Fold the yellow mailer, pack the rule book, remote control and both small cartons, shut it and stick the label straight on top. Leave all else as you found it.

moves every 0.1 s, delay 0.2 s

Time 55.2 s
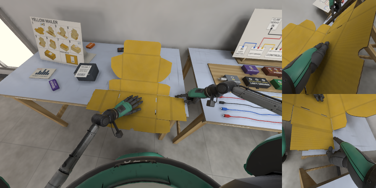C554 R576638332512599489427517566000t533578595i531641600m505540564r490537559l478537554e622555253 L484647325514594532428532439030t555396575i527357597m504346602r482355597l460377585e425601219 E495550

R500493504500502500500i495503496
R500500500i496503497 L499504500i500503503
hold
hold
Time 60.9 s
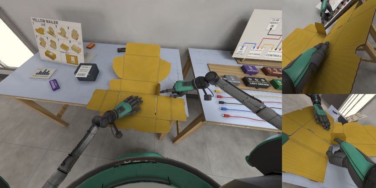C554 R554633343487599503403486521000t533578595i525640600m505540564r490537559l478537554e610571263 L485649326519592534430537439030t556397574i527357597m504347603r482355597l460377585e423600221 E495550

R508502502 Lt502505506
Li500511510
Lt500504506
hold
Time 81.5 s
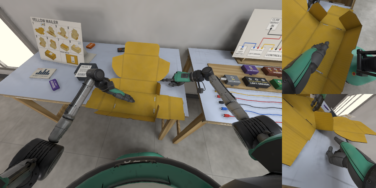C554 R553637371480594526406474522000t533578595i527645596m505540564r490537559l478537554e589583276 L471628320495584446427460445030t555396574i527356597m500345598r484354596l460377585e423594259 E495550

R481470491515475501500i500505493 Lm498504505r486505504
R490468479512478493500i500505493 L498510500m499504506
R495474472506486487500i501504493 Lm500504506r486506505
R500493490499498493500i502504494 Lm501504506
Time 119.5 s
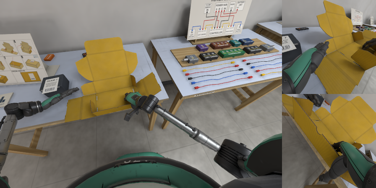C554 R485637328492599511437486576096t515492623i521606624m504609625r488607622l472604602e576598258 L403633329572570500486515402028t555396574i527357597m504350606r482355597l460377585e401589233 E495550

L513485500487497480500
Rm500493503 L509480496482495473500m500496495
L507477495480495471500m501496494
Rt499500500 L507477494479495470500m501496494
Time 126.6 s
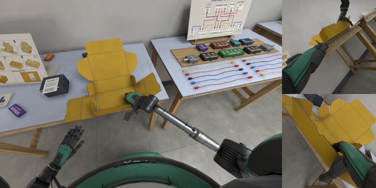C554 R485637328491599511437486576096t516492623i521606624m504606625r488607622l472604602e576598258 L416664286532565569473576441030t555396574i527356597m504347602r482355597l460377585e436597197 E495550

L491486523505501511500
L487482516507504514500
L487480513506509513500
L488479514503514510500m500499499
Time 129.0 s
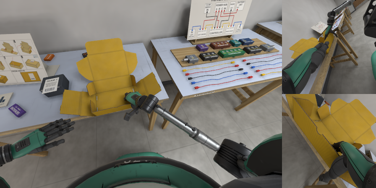C554 R485637328491599511437486576096t516492623i521606624m504607625r488607622l472604602e576597259 L410626276531592526429540442029t555396574i527356597m504347603r482355597l460377585e411575180 E495550

Lm500498498
Lm500498497
Lm500498498
L499500501
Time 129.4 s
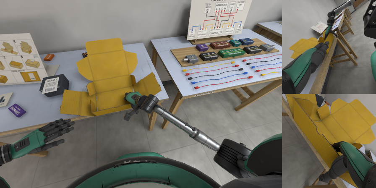C554 R485636328491599511436486576096t516492623i521606624m504607625r488607622l472604602e576598258 L410626276531592526429540442030t555396574i527356597m504346602r482355597l460377585e411575180 E495550

Rm501485503
Lm500501500
Lm500501501
Lm500502502
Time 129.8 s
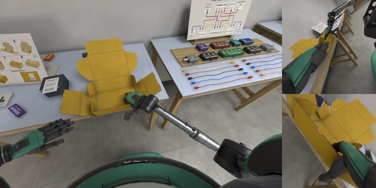C554 R485636328491599511436486576096t516492623i521606624m504607625r488607622l472604602e576598258 L410626276531591526429540442031t555396574i527356597m504345600r482355597l460377585e411575180 E495550

Lm500501501
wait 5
L508492522495502496500
L516484542489503492500
L519480553486504491500
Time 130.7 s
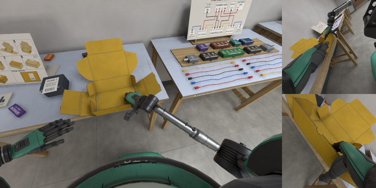C554 R485636328491599511437486576096t516492623i521606624m504607625r488607622l472604602e576598258 L410626276531592526429540442029t555396574i527356597m504347602r482355597l460377585e411575180 E495550

L520481553486504490500
L521481552487504490500
L521482552487503490500
L519485553486502490500
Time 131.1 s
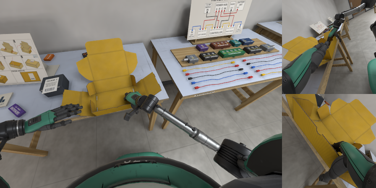C554 R485636328491599511437486576096t516492623i521606624m504606625r488607622l472604602e576598258 L418619294543590507431538439029t555396574i527356597m504347602r482355597l460377585e396576198 E495550

L517490555484502490500
L516494557483501490500
L515497557483500490500
L514502554485500491500
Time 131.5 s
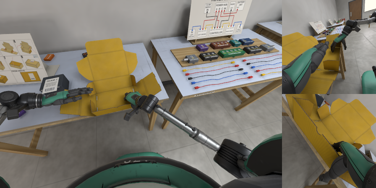C554 R485636328491599511437486576096t516492623i521606624m504606625r488607622l472604602e576598258 L426612314555582486432534435029t555396574i527356597m504347602r482355597l460377585e388578225 E495550

L511508549487501493500
L505519538492501496500
Rm500485502 L500527525
L500526506501500501500
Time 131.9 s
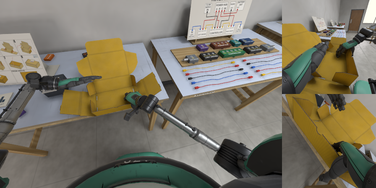C554 R485636328491599511437486576096t516492623i521606624m504606625r488607622l472604602e576598258 L432612335564570468435527429029t555396574i527356597m504347602r482355597l460377585e397580254 E495550

L502519491504501502500
L503513482508504503500
L502509480511507503500
L502509479512508504500l499499499
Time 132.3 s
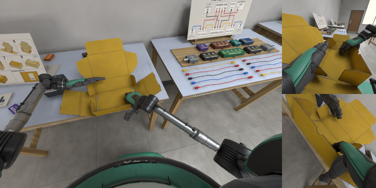C554 R485636328491599511436486576096t516492623i521606624m504606625r488607622l472604602e576597258 L432621339564569467434527430029t555396574i527356597m504347602r482355597l460377585e402580261 E495550

L503512479512508504500
Rm501486503 L504514480511508503500
L504515482510508502500
L503511489506506501500l499502501
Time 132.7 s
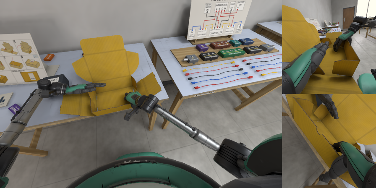C554 R485637328491599511436486576096t516492623i521606624m504606625r488607622l472604602e576598259 L433625331557578474426534442029t555396574i527356597m504347602r482355597l460375583e399583252 E495550

Ll499502502
L500503501
Ll500502502
Ll500503503
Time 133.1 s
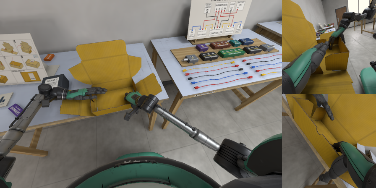C554 R485636328491599511437486576096t516492623i521606624m504607625r488607622l472604602e576598259 L434629326553582479421539452029t555396574i527356597m504347602r482355597l460376584e398584247 E495550

hold
Rt499506502i500490501m500490501r500495500l500496502 L501502501499500500500
R501513499m500487500r500489500l500492504 L502502500l500501501
R500512500i500493501r500489500l500493504 L503503499500500500500
R500512501t500501500i500497501m500497501r500496500 L503503498500501500500
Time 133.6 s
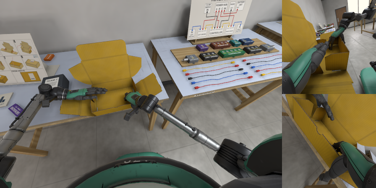C554 R485637328491599511437486576094t515495624i521600625m504607624r488603622l472601604e576598259 L434629326553582479421539453029t555396574i527356597m504347602r482355597l460378586e399584247 E495550

Rt501518501i500489502m500494502r500499500 L503502498500501500500
R500512501t502537498i500480502m500489502 L503502498500501500500
R499512502t503547493i500471501m500485502 L503502499500501500500e497498497
R500513501i500474500 L503502499501501500500
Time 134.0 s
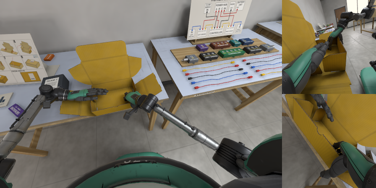C554 R484636329491599510437486576078t515508626i520597625m504604624r488596622l473594607e575598259 L436629325552583480420539454029t555396574i527356597m504347602r482355597l460379586e398585246 E495550

R501513501t502528489i500467496m501478499r500496500l500498501 L503501499501501500500
R500513502t501520492i500471497m501480499r500490500l500493502 L503501499501501500500l501500501
Rt500512496i500478499m501485500r500486500l500489502 L502502499501501500500
R500514502t499505499i501486500m500494501 L502502499501501500500
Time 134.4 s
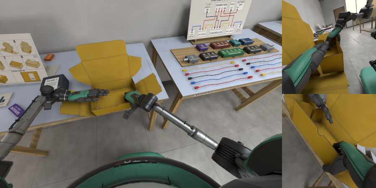C554 R484636330490599511437485576055t517522625i520590626m504594625r488593622l473593608e575598260 L437629324552583480420540455029t555396574i527356597m504347602r482355597l460379586e398584245 E495550

R500514501t499503499i501489500m500497501 L502502499l500499499
Rt499502500i501491500
Rt499501500i501493500m500499501
Rt499500500m500500501 Ll499499499
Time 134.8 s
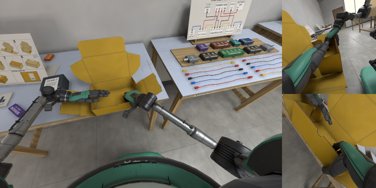C554 R483636331490599511437485576056t517516624i520586625m504588624r488581622l473583610e574598260 L438630323551584481419540457029t555396574i527356597m504347602r482355597l461378586e398585244 E495550

Ri501495501
Rt499500500m500501501
Rt499500500
Rt499499500 L500502502
hold
Ri501496500 Ll500501501
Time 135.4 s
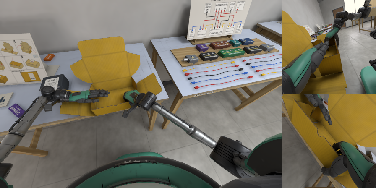C554 R483636331491599510437486576058t516513625i520586625m504587625r488581622l473583610e573598261 L438630323551584481419540457029t555396574i527356597m504347602r482355597l460377585e398585244 E495550

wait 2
L500503500l500499499
Rt499500500 L501504499
L502504498499500500500l500499498
Rm500501501 L502504498
hold
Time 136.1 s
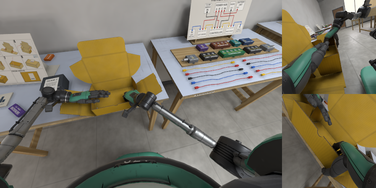C554 R483636331491599510437486576059t515513625i520586625m504588624r488581622l473583610e573598261 L438630322551584482419540457029t555396574i527356597m504347602r482355597l460377585e398585243 E495550

Ll501500500
L499502502
hold
Ll500501501
hold
L500503502501500500500l500501501
L500506503504501501500l500501502
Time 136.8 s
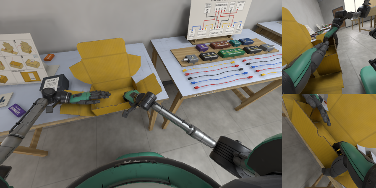C554 R483636331491599510437486576059t515513625i520586625m504588624r488581622l473583610e573598261 L439631322551584482419540457029t555396574i527356597m504347602r482355597l461377585e398585242 E495550

L500508504507501502500l500501502
L500508504508501502500l499500500
L500508504506501502500
L499505503503501501500
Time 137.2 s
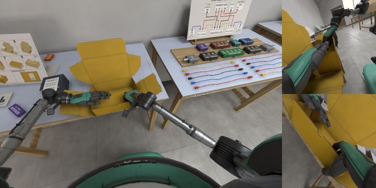C554 R483636331491599510437486576059t515513625i521586625m504588624r488581622l473583610e573598261 L439633323549586488418541461029t555396574i527356597m504347602r482355597l461378587e398586241 E495550

Ll500499499
hold
hold
L500504502
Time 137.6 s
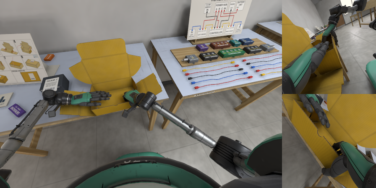C554 R483636331491599510437486576059t515513625i521586625m504588624r488581622l473583610e573598261 L439634323547588493417542464029t555396574i527356597m504347602r482355597l460377585e398586240 E495550

L500506503500500500500
L501507503501500500500t501500500
L501508503501500500500
Lt499500501
Rt500489500i500506501m500505501r500512500l500512498 L500508502499501500500t499500501
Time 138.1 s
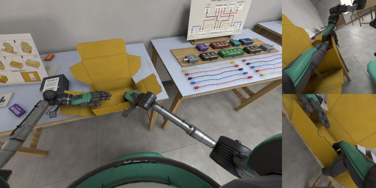C554 R483636331491599510437486576059t515513625i521586625m504588624r488581622l473583610e573598261 L439634324547588495417543465029t556396574i527356597m504347602r482355597l460377585e398586240 E495550

hold
Rt500497499i501500500m500499501r500504499l500502500 L500507501l501500500
Rt500497500i501505500m500503501r500503499l500501500 Lt500501501
Rt500497500i501506500m500503501 L499508501t501501501
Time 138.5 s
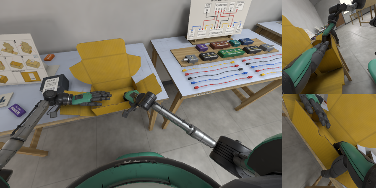C554 R483636331491599510437487576070t515504625i520588626m504590625r488591622l473593608e573598262 L439634324546589496416542465029t555396574i527356597m504347602r482355597l460377585e398586241 E495550

R501513499i501507500 Lt501501501
R503507496t500493500i501514500m500511502r500507500l500507497
R504500494t500489499i502519498m500517501r500511500l500508496 L500507501
R504493492t500488498i501512498m500519500r500508500l500508496 Ll499501500
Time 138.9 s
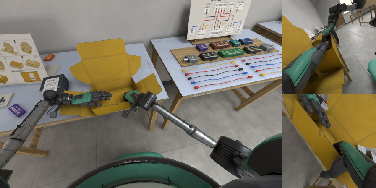C554 R483636330492599510437487576075t515501625i521591625m504592624r488593621l473593608e573598261 L439634324546588496416542465029t556396574i527356597m504347602r482355597l461377585e398586241 E495550

R503485492i500505499m500517498r500507500l499507496
R503472494499498499500i499500500m500503499r500505500
R504463497499495499500m500495501l499505497 L500506500l500499499
R504457499499493500500m500494501
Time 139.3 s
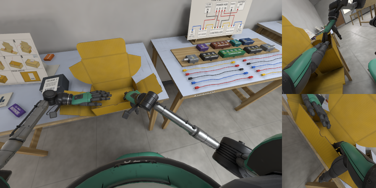C554 R486631326494600507436491576096t515488623i522607624m504613624r488605621l473600605e575597260 L439634324546589497416542466029t556396574i527356597m504347602r482355597l460378585e398586239 E495550

R504454499499493500500 Ll500499499
R504453499499493500500
R503459499499494500500m500499500 Lt499500501
R502476500500496500500
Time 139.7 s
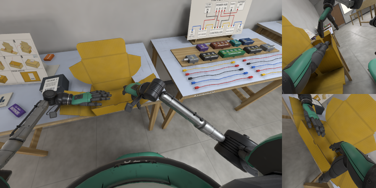C554 R488613325494600506429491570096t515488623i521606624m504607625r488607621l473601604e578594265 L439634324546589497416542466029t556396574i527356597m504347602r482355597l460377584e398586239 E495550

Ll500499500
R499500501 Lt501501501
Ll500501502
Ll500501501
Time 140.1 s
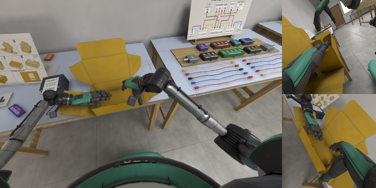C554 R489604324493600506426491567096t515488623i521606624m504606625r488607621l473601604e579592269 L439634324546589497416542466029t556396575i527356597m504347602r482355597l460376583e398586239 E495550

Ll500501502
hold
hold
Lt501500500l500500499
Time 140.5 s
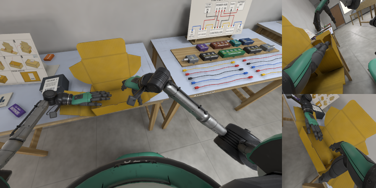C554 R488604324493600506426491567096t515488623i521606624m504606625r488607621l473601604e578592270 L439634324546589497416542466030t556397575i527356597m504347602r482355597l460378586e398586239 E495550

hold
hold
hold
Lt498500500
hold
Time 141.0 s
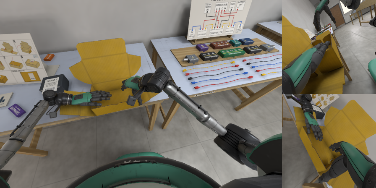C554 R488604324493600506426491567096t515488623i521606624m504606625r488607621l473601604e578592270 L439634324546589497416542466030t558397574i527356597m504347602r482355597l460378585e398586239 E495550

hold
Lt496499501
Lt498500500
Lt498501500
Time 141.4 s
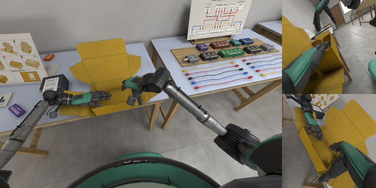C554 R488604324493600506426491567096t515488623i521606624m504606625r488607621l473601604e578592270 L439634324546589497416542466030t557396574i527356597m504347602r482355597l460378585e398586239 E495550

Lt502501500
Lt504502501
Lt507503501
Lt499500501l501500501
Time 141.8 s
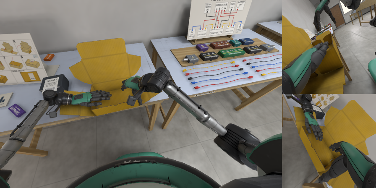C554 R488604324493600506426491567096t515488623i521606624m504606625r488607621l473602604e578592270 L439634324546589496416542465029t553396574i527356597m504347602r482355597l460378585e398586240 E495550

hold
L501506499
Lt503501501l500500499
Lt503501501l500501501
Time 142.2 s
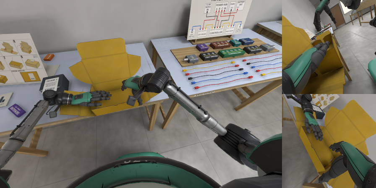C554 R488604324493600506426491567096t515488623i521606624m504606625r488607621l472602604e578592270 L439634324546589496416542465030t555397574i527356597m504347602r482355597l461377586e398586240 E495550

L500506500t501500501l499500499
Lt497499501
Lt496499501l499499499
Lt499500501
